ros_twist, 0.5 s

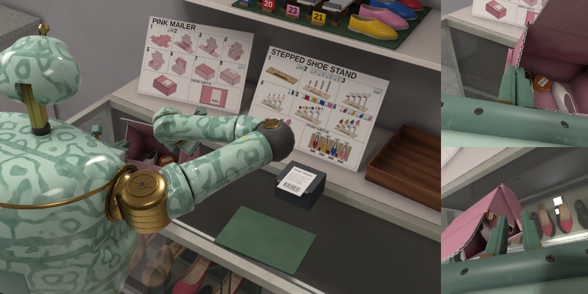R 467 -112 190, 65 10 -76, -18 -94 -27, 20. L 473 112 117, 96 5 -28, 5 -100 -1, 2. Base. Camera -617 -700 1105, 73 33 -60, 42 -91 2

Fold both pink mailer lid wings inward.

right_twist: {linear: {x: -0.001, y: 0.039, z: 0.092}, angular: {x: 1.05, y: 0.92, z: -0.75}}
right_gripper: {position: 0.020}
left_twist: {linear: {x: 0.000, y: 0.000, z: 0.000}, angular: {x: 0.00, y: 0.00, z: 0.00}}
left_gripper: {position: 0.000}
cmd_vel: {linear: {x: 0.000, y: 0.000}, angular: {z: 0.000}}
